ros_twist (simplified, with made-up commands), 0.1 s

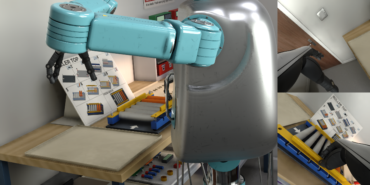R 194 -515 88, 4 -2 -100, 93 -37 4, 3, tips 14 41 124, 21 58 125, 4 59 125. L 412 89 336, 0 0 -100, -100 0 0, 96, tips 15 12 123, 21 -106 124, 4 -106 125. Base. Camera -1 1318 623, 18 -95 -26, -98 -16 -8

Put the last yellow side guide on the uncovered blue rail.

right_twist: {linear: {x: 0.001, y: 0.000, z: -0.013}, angular: {x: 0.00, y: 0.00, z: 0.00}}
right_gripper: {position: 0.000}
right_thumb: {thumb_x: 0.000, thumb_y: 0.000, thumb_z: 0.000}
right_index: {index_x: 0.000, index_y: 0.000, index_z: 0.000}
right_middle: {middle_x: 0.000, middle_y: 0.000, middle_z: 0.000}
left_twist: {linear: {x: 0.000, y: 0.000, z: 0.000}, angular: {x: 0.00, y: 0.00, z: 0.00}}
left_gripper: {position: 0.096}
left_thumb: {thumb_x: 0.000, thumb_y: 0.000, thumb_z: 0.000}
left_index: {index_x: 0.000, index_y: 0.000, index_z: 0.000}
left_middle: {middle_x: 0.000, middle_y: 0.000, middle_z: 0.000}
cmd_vel: {linear: {x: 0.000, y: 0.000}, angular: {z: 0.00}}
